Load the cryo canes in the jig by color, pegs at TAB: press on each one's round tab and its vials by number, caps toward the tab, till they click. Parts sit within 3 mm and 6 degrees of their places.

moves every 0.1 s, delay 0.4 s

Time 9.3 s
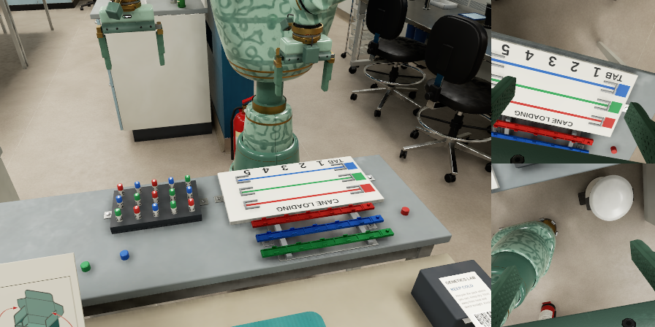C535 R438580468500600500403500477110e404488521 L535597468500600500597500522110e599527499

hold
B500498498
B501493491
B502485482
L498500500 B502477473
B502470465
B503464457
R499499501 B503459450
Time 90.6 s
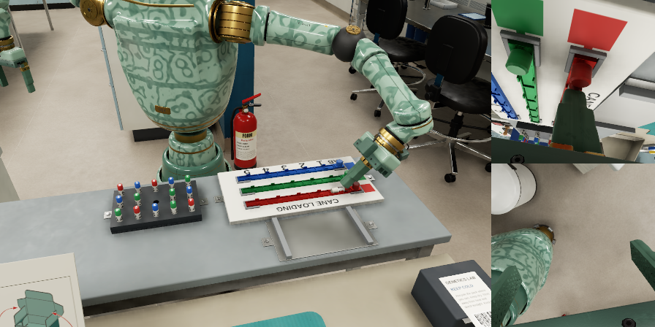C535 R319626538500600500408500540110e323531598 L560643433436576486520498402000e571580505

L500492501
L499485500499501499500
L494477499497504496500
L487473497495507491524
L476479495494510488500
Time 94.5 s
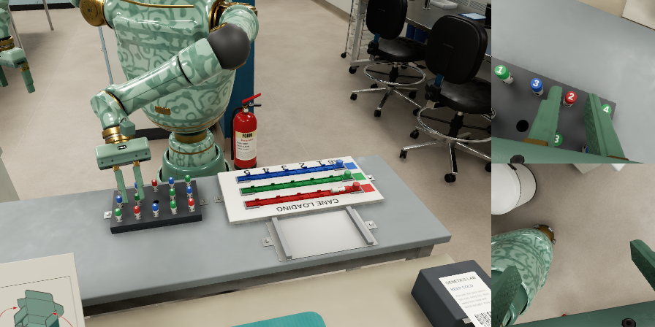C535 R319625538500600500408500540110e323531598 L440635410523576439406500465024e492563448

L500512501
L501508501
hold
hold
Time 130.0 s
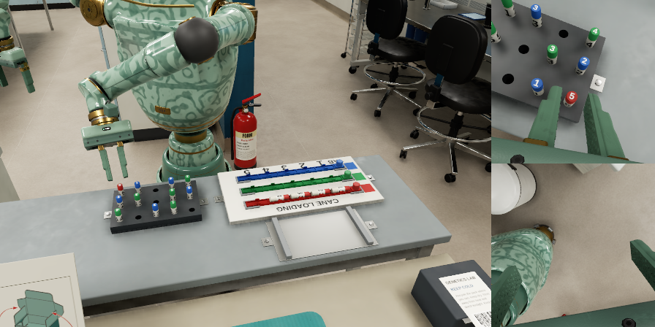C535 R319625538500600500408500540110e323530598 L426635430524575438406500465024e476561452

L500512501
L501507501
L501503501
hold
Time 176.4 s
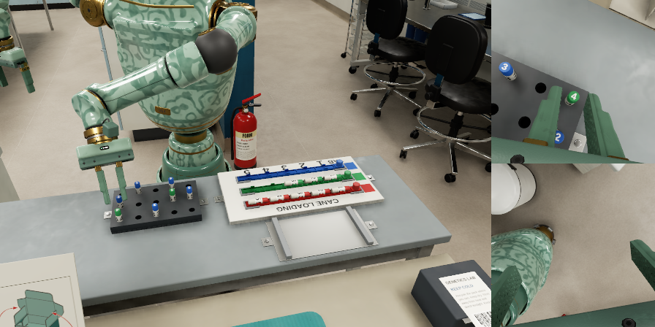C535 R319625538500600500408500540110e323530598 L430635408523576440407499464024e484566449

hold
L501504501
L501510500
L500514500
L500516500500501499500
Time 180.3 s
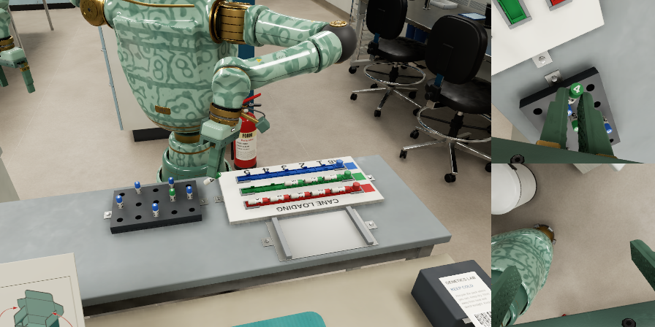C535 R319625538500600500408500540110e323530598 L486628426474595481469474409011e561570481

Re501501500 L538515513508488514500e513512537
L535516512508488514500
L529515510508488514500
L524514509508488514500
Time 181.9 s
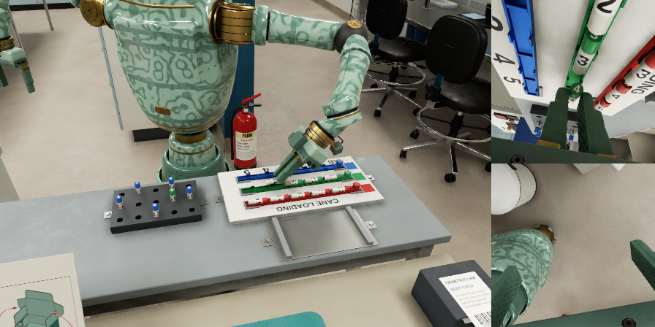C535 R319625538500600500408500540110e323531598 L520641437435575486520499402011e573578511

L498503500
L499503500
L500503500
L500502500500500500512
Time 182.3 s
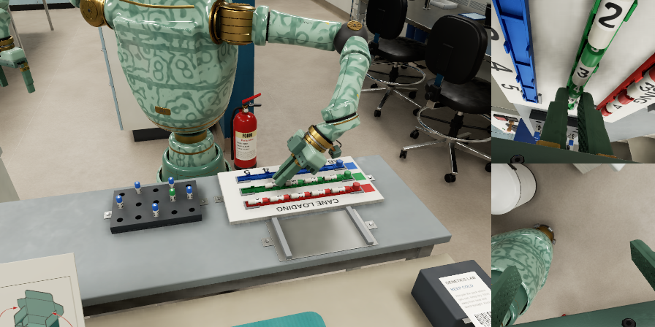C535 R319625538500600500408500540110e323531598 L519643437435575487520500402011e573578510

hold
L500500500
hold
hold
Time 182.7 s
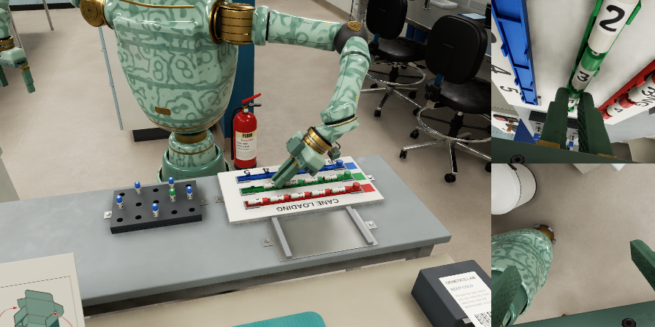C535 R319625538500600500408500540110e324531598 L519644437435575487520500402011e573578510

hold
L500499500
L500495500
L501491500
L501492501
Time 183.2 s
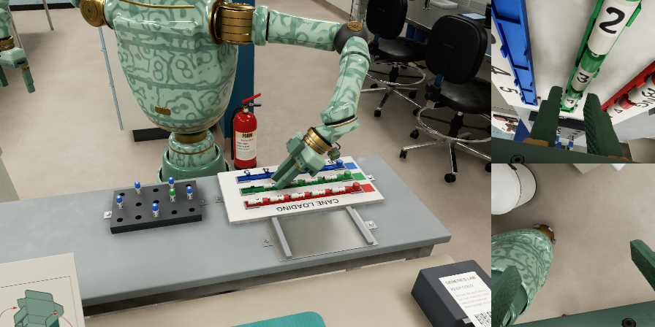C535 R319625538500600500408500540110e323531598 L519645437435575487520500402023e573578510

hold
hold
L500499500
L500499500500500500477
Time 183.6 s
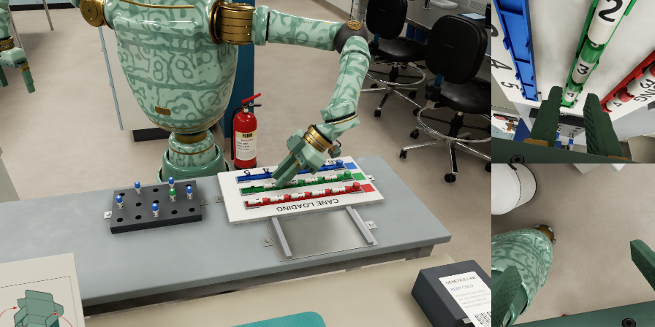C535 R319625538500600500408500540110e323531598 L519642437435575487520500402023e573578511

hold
hold
hold
L500502500
L499505500500500499500
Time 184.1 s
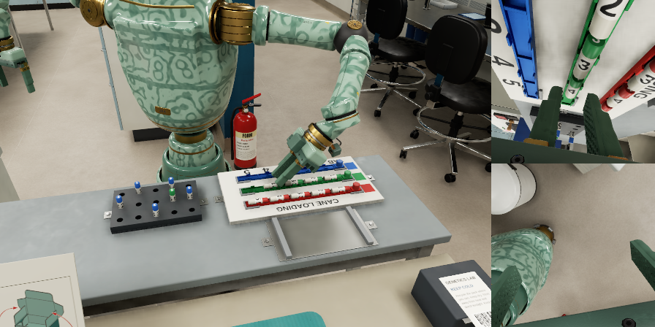C535 R319625538500600500408500540110e323531598 L519642437435575487520500402000e573578511

L499507500
L498508500500500499500
L498510500e498504497
L498511500501500498500
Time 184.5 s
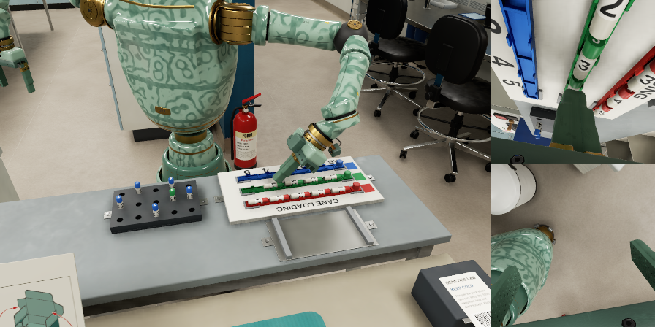C535 R319625538500600500408500540110e324531598 L519642437435575487520500402000e573578510

L498511500
hold
hold
L499505500501500501500
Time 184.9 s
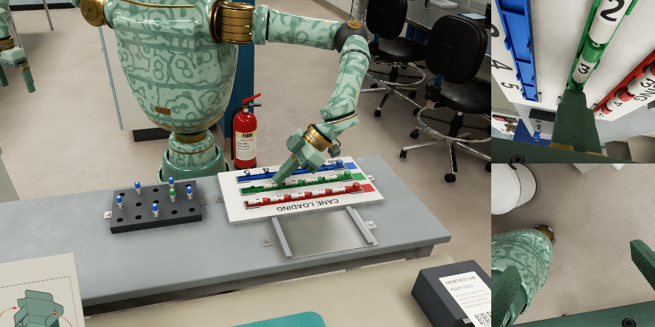C535 R319625538500600500408500539110e323530598 L519643437436575486520499402000e573578510

L500498500
L500492500
L500485500499501499500
L498477501497504495500
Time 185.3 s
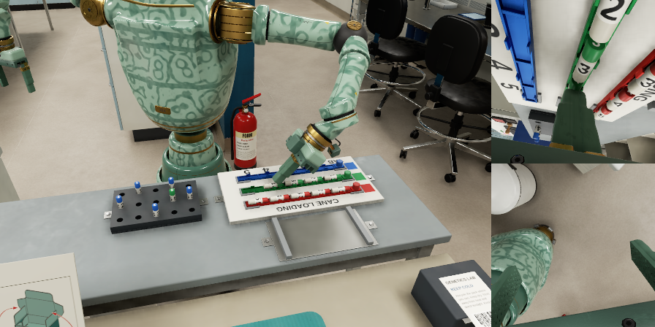C535 R319625538500600500408500540110e323531598 L519643437436576487520500402000e573579510

L496473499495508491524
L491480498493510488500
L487489497493512487500
L483496497493512487500
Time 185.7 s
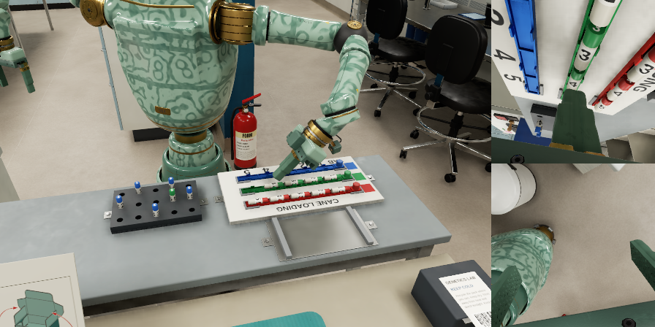C535 R319625538500600500408500540110e323530598 L519637437438577487518498402000e573578512

L480498495492512486500
L476499495492512486500
L474499495493512486500
L472500495493512486500
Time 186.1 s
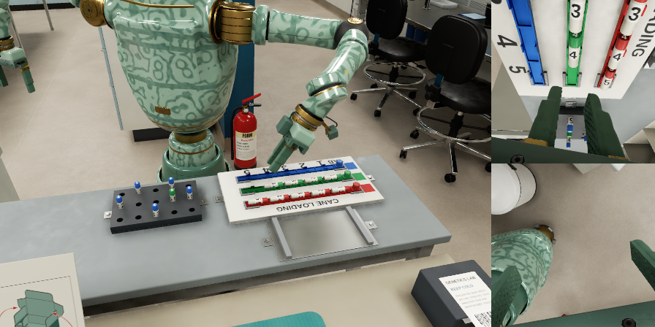C535 R319625538500600500408500540110e323530598 L514631436450586488500486401024e572576508

L472499494492511487500
L472499495492511487500
L472499495492512486500
L472499494493512486500
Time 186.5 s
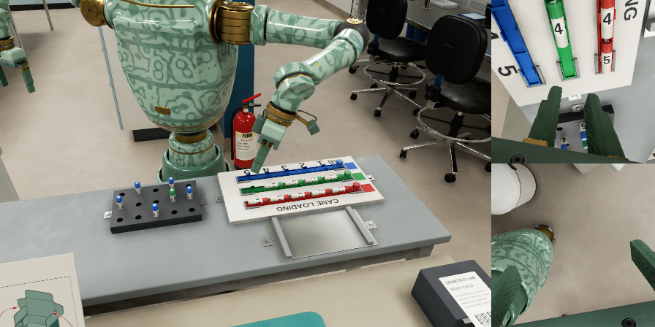C535 R319625538500600500408500540110e323530598 L503631434467593485479477405024e569573496

L472500494493512486500
L472500495493512487500e474493466
L473500496492511487500e471489467
L472499495492511486500e468490467
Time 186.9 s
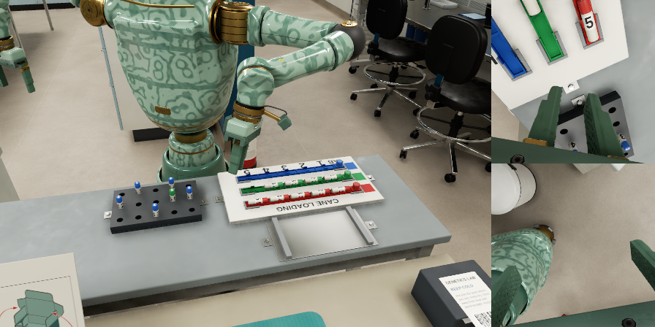C535 R319625538500600500408500540110e323530598 L491631431483596478459473413024e562572483

L472499495492512486500
L472500495493512487500
L473501495493512487500
L473502495492511486500
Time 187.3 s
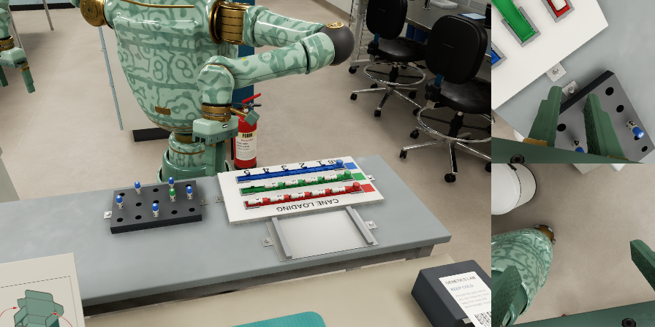C535 R319625538500600500408500540110e323531598 L480631429498595469439474425024e549568468

L474504496492511486500
L476505496492512486500
L480505497493512487500
L485504498493512487500
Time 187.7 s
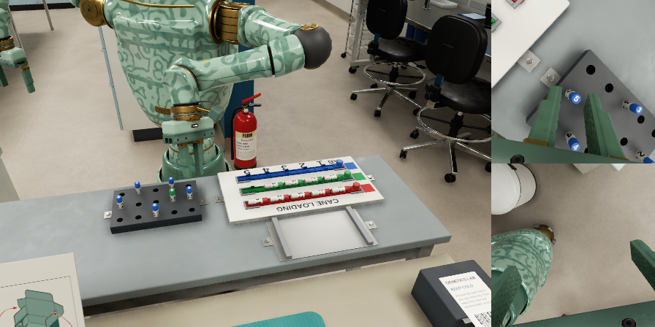C535 R319625538500600500408500540110e323530598 L468632427510590458423481439024e533566457

L489504499493511487500
L493503500494509489500
L496501500495507492500
hold
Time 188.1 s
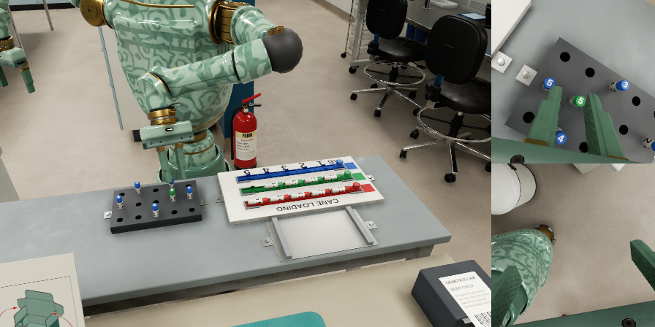C535 R319625538500600500408500540110e323530598 L459634426519582446411492455024e517566451

L500500501
L500500500500500500500
L500500500
L500501500
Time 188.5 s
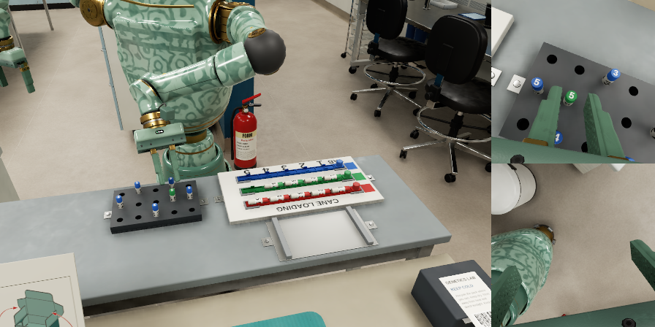C535 R319625538500600500408500540110e323530598 L457635426523575438406500465024e511566449

L501505500
L501510500
L501514500
L500515500
L500512500
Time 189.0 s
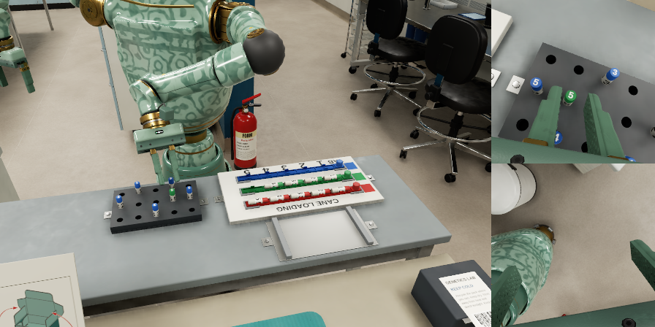C535 R319625538500600500408500540110e323530598 L457635425523575438406500465024e511567449

L500508501
hold
hold
hold
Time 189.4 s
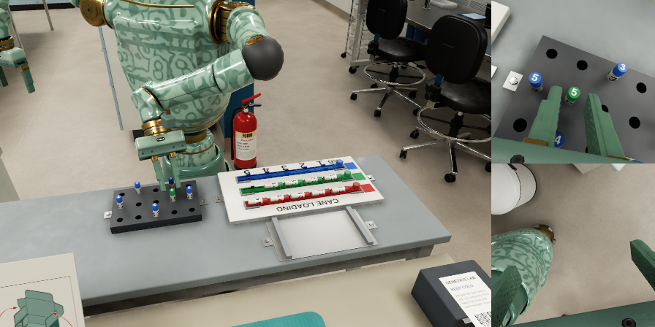C535 R319625538500600500408500540110e323530598 L457641425523575439406500465024e510570449

L501499500500500500476
hold
L500500500
hold
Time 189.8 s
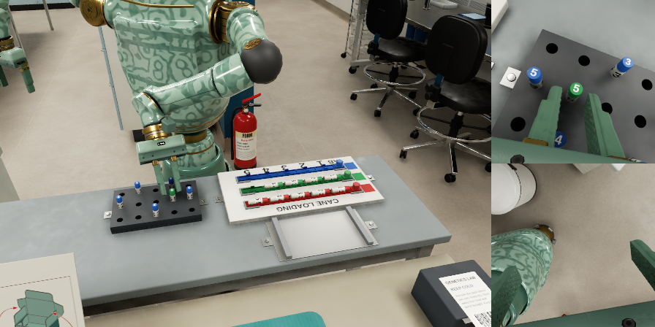C535 R319625538500600500408500540110e323530598 L457642425523575438406500465024e510571449

L500496500
L500490500
L500480500501499501500
L501470501502497504500
L503469501504494507500
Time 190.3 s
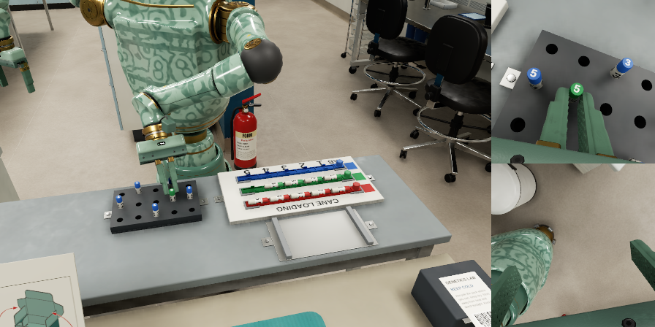C535 R319625538500600500408500540110e323530598 L457642425523575438406500465011e510571449

L505477500506490511500
L508487500507488513500
L511495501508488514500
L515499503508488515500
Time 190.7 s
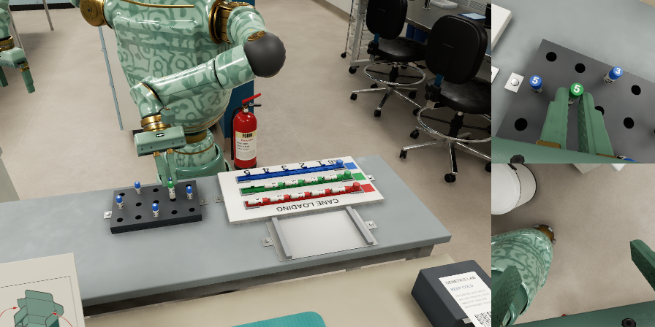C535 R319625538500600500408500540110e323530598 L457633425522578441407497462011e514564450

L518500504508488515500
L521499504508488514500
L523499504508488514500
L524500505507488514500
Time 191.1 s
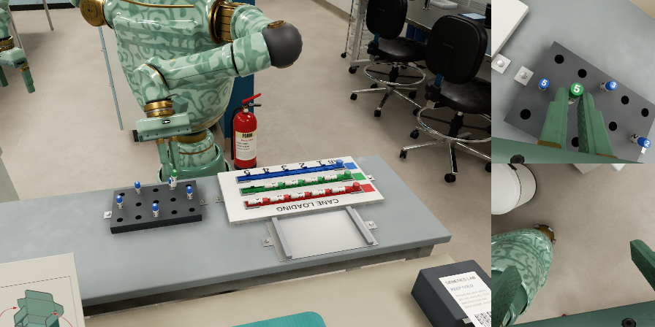C535 R319625538500600500408500540110e323530598 L461628426515587453417485447011e525564454

L525500505508488514500
L524500505508488514500
L524500505508488514500
L525500505508488514500
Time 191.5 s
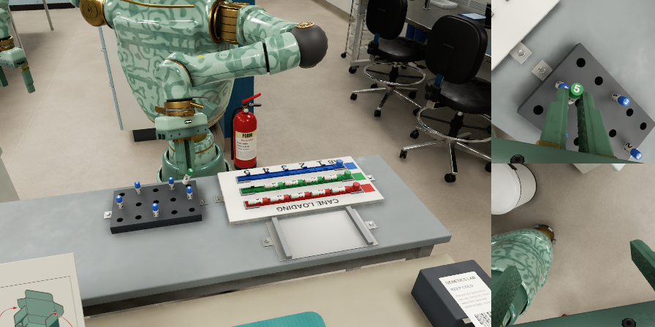C535 R319625538500600500408500540110e323530598 L470628427503594465432476431011e541567462

L525500505508488514500
L524500505507488514500
L524500505507488514500
L524501505508488514500
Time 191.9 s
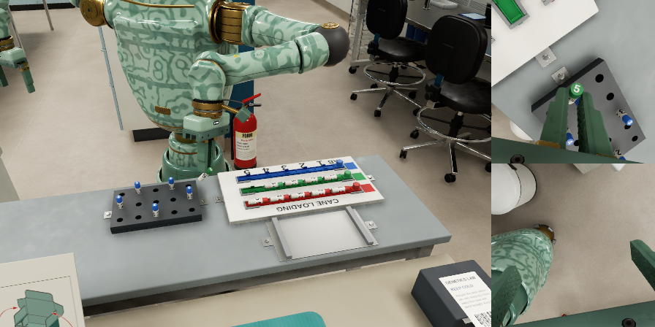C535 R319625538500600500408500540110e323530598 L480628429488596475451473417011e554570473

L524503505508488514500
L524506506508488514500
L524510506508488514500
L522514505508488514500
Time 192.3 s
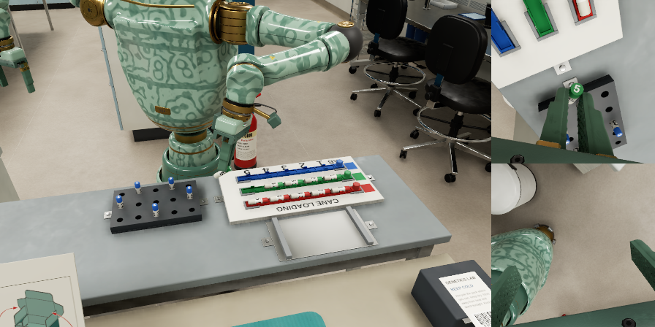C535 R319625538500600500408500540110e323530598 L490628431472594482472474408011e564572486

L519516504508488514500
Re500500501 L516516504508488514500e506506518
L513515503507487514500
L509512502506489513500
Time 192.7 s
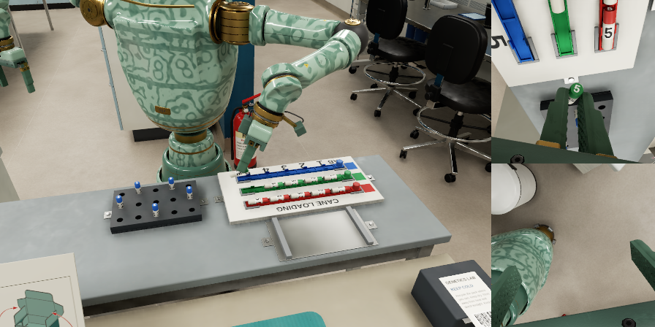C535 R319625538500600500408500540110e323530598 L500631433456589487493482402011e569573498

L505508502505492510500
L502504501504495506500
hold
hold
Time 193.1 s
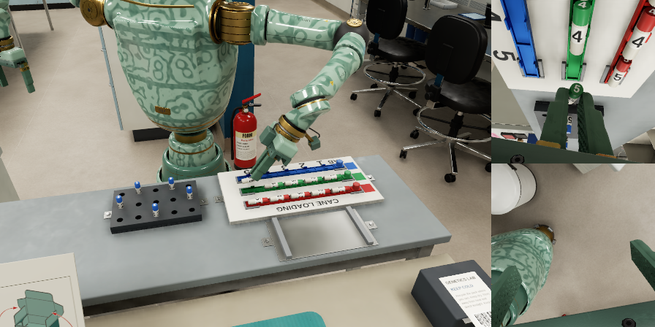C535 R319625538500600500408500540110e323531598 L506638434441579487514494401011e571575504

hold
L500504501499500500500
L500508501
L500508501
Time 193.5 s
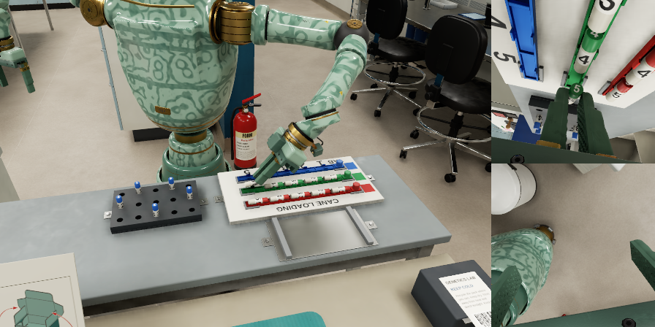C535 R319625538500600500408500540110e323531598 L507640434435575487520500402011e572576504

L500506500
L499504500
L497503500
L497502500
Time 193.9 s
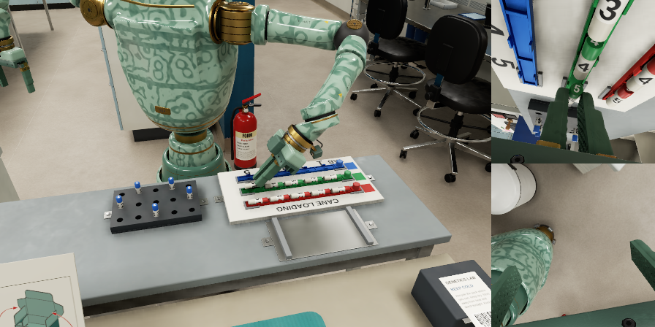C535 R319625538500600500408500540110e323531598 L507642435435575487520500402011e571576504

L499503500
L500503500
L500502500500500500512
hold
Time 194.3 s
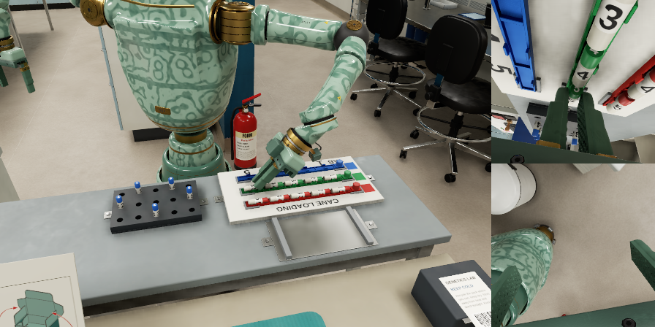C535 R319625538500600500408500540110e323531598 L506644434435575486520499402011e571576503

hold
hold
hold
L501495500
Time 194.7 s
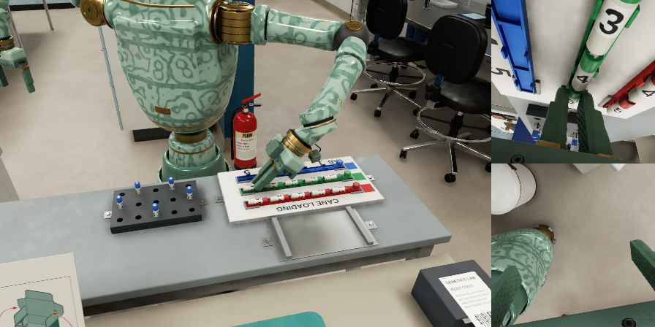C535 R319625538500600500408500540110e323531598 L506645434435575486520499402023e571576502

L501491500
L501492501
L500496501
L500498500
hold
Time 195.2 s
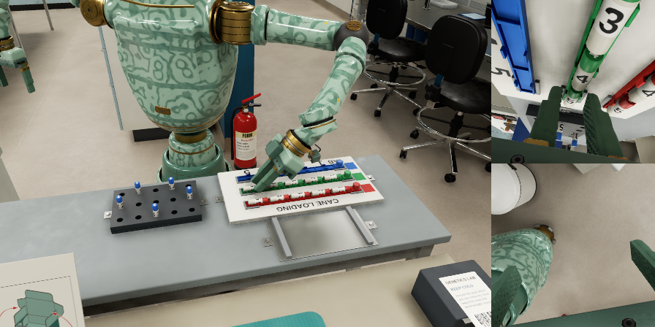C535 R319625538500600500408500540110e323531598 L507643434435575487520499402023e571575503

hold
L501500500500499500477
hold
L500500501500500500500
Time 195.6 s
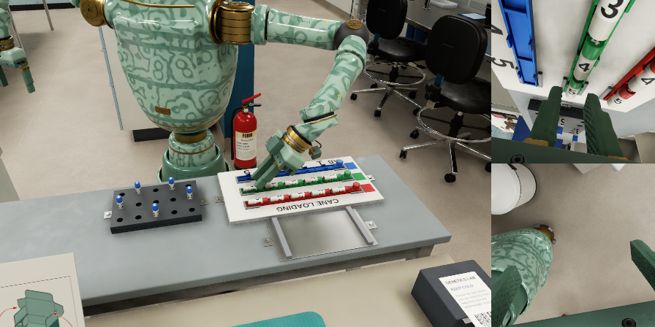C535 R319625538500600500408500540110e323531598 L507642434435575487520499402023e571575503

hold
hold
L500503500500500499500
L499507500
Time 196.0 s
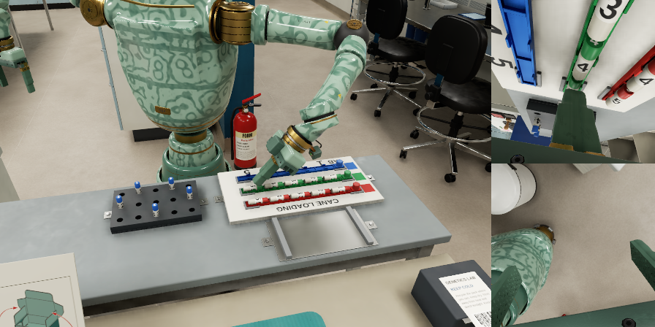C535 R319625538500600500408500540110e323531598 L507642434435575486520499402000e571575504

L498508500500500499500
L498510500501500499500
L498511500
L498512500
hold
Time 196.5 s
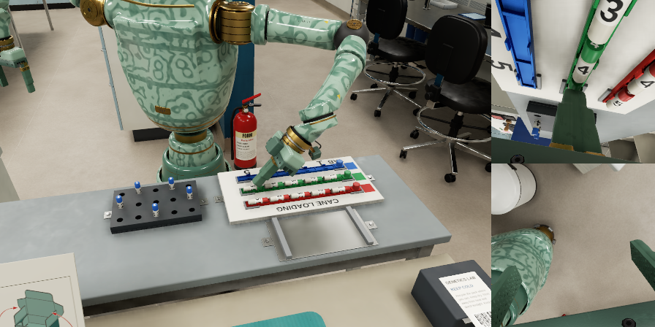C535 R319625538500600500408500540110e323531598 L507643434436575486520499402000e571575503

hold
L499505500
L500499500501500500500
L500492500
L499485500499501499500
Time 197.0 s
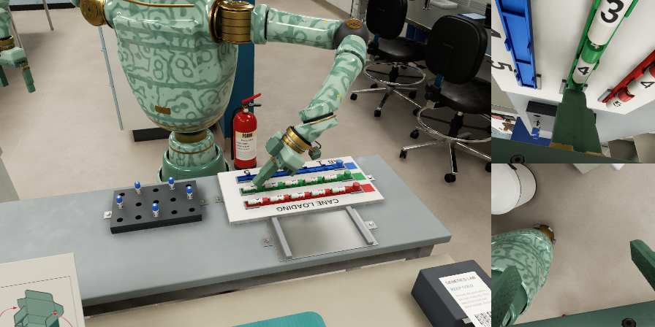C535 R319625538500600500408500540110e323531598 L507643434436575486521499402000e571575503

L498477500497505495500
L495474500495508491524
L490480499493510488500
L485489499493511487500
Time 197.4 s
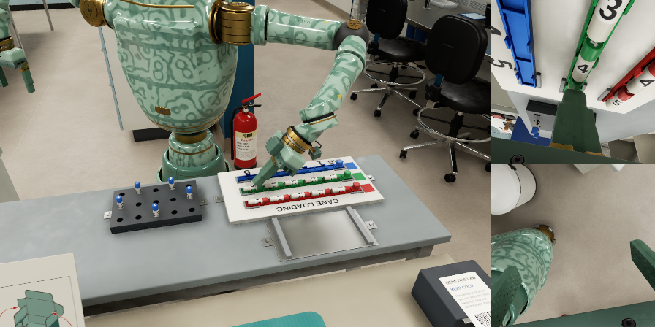C535 R319625538500600500408500540110e323531598 L507641434436576487520500402000e571575504

L480496499493512487500
L476499498493512486500
L472499498492512486500
L469499499492512486500
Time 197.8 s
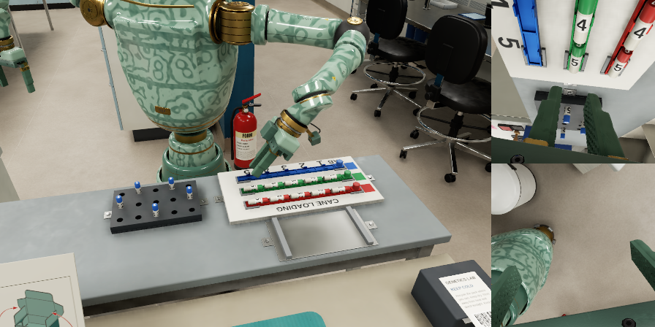C535 R319625538500600500408500540110e323531598 L504632434445583487508490401024e571574501

L468499499493512486500
L468499499493511487500
L469499499492511487500e475494464
L469499499492512486500
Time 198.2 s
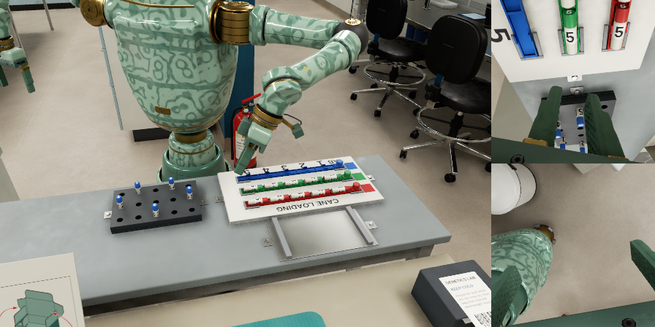C535 R319625538500600500408500540110e323531598 L493631434461591486487479403024e566573490

L469499498492512486500
L468500499493512486500
L468500499493512486500
L469499499493511487500
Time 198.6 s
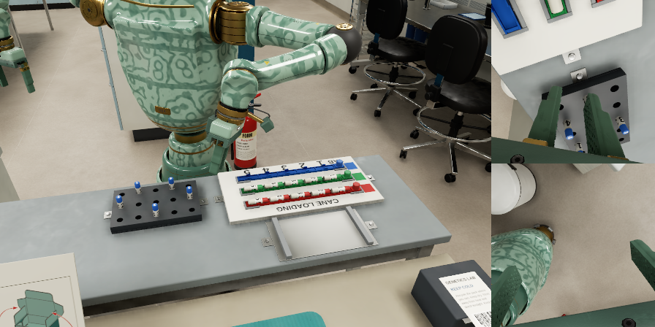C535 R319625538500600500408500540110e323531598 L480631433477595481466473410024e555570474

L469499499492511487500
L468499499492512486500
L469500500493512486500
L469501500493512487500
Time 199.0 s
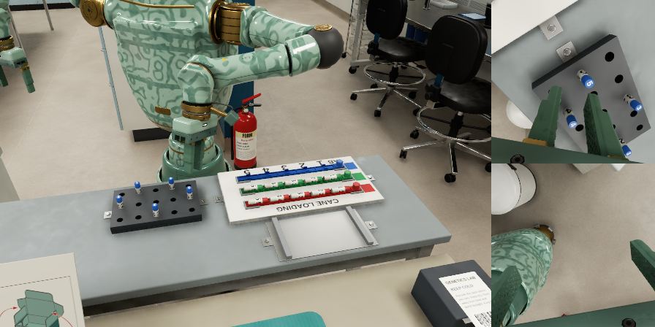C535 R319625538500600500408500540110e323531598 L466631433492596473446474420024e539567460

L469503499492512487500
L470504499492512486500
L473504500492511486500
L476504500493511487500
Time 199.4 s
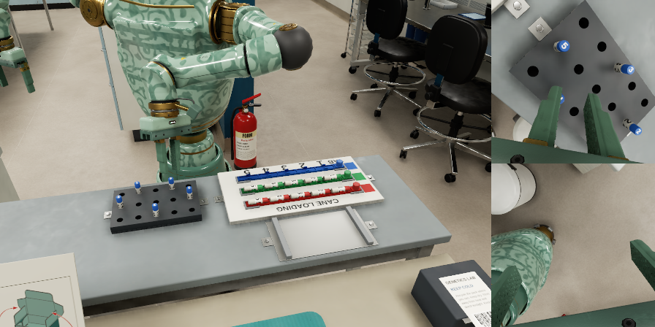C535 R319625538500600500408500540110e323531598 L453631432506593463429478434024e518564451

L481504500493512487500
L486504500493512487500
L491503501494510489500
L496502501495506492500
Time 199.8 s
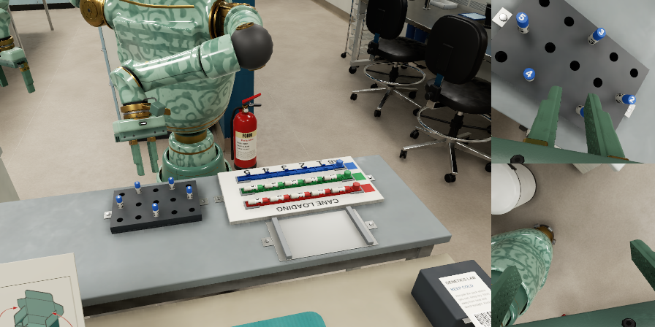C535 R319625538500600500408500540110e323531598 L441633432517585451415487449024e497563448

L499501501497503496500
hold
hold
hold
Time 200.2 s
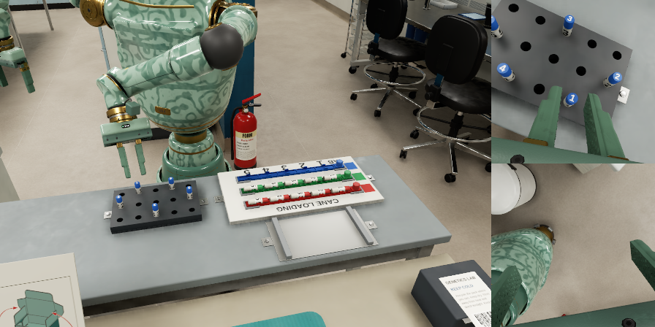C535 R319625538500600500408500540110e323531598 L435635432523577440407499463024e486563449

L500504500
L500510501
L500514501
L500515500
L500512500
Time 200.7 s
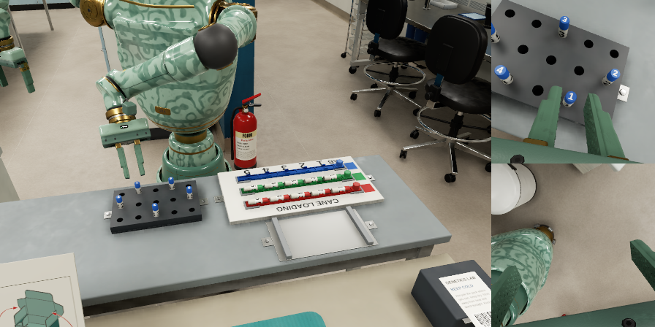C535 R319625538500600500408500540110e323531598 L435635432523575438406500465024e486563449

L500507501
L501503501
hold
hold
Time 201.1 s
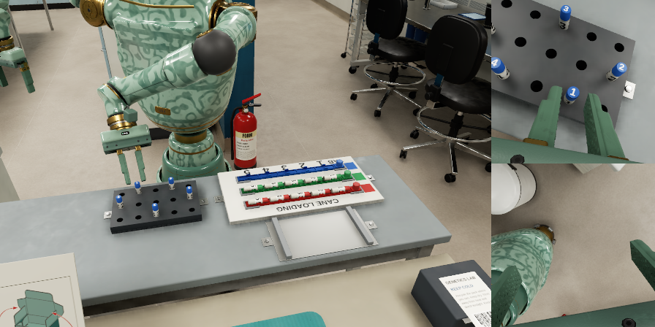C535 R319625538500600500408500540110e323531598 L435641432523575439406500465024e485568449

L500500500500501500476
hold
L500499501500500500500
hold
